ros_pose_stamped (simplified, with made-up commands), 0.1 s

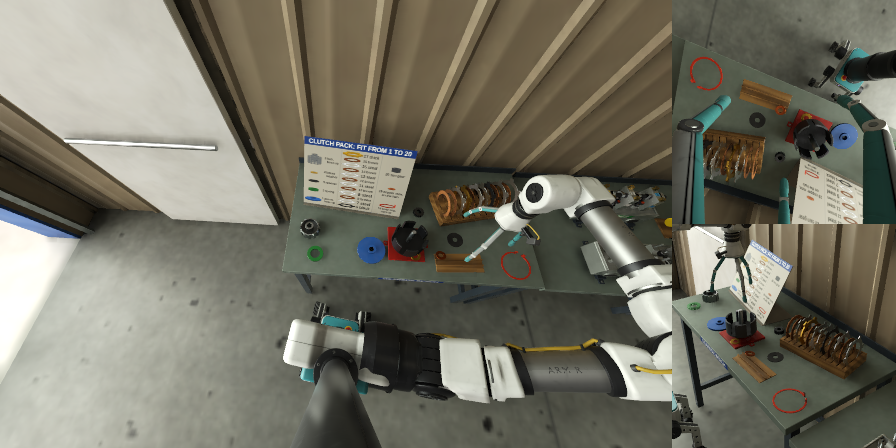R 434 -415 344, 0 0 -100, 0 100 0, 175, tips 0 -96 200, 83 48 200, -83 48 200. Base. Camera 36 11 1115, 42 8 -91, 20 -98 0
pose: {position: {x: 0.4339, y: -0.4152, z: 0.3444}, orientation: {x: -0.001, y: -1.000, z: 0.001, w: 0.001}}
gripper: {position: 0.1749}
thumb: {thumb_x: 0.0000, thumb_y: -0.0962, thumb_z: 0.1996}
index: {index_x: 0.0832, index_y: 0.0479, index_z: 0.1996}
middle: {middle_x: -0.0832, middle_y: 0.0480, middle_z: 0.1996}
base: {forward: 0.0000, left: 0.0000, turn_left: 0.000}

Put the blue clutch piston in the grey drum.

pose: {position: {x: 0.4338, y: -0.4161, z: 0.3441}, orientation: {x: -0.001, y: -1.000, z: -0.001, w: 0.001}}
base: {forward: -0.0031, left: 0.0136, turn_left: 0.000}
